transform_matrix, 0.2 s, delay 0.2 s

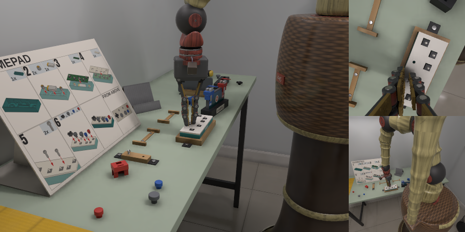R 489 70 52, -1 0 -100, -100 1 1, 8. Base. Camera 586 939 382, -6 -94 -35, -100 6 0
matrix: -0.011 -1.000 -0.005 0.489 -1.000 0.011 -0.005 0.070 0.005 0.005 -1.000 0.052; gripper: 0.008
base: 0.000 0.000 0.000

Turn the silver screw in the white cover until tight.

matrix: -0.802 -0.598 -0.010 0.484 -0.598 0.802 0.000 0.073 0.008 0.006 -1.000 0.052; gripper: 0.006
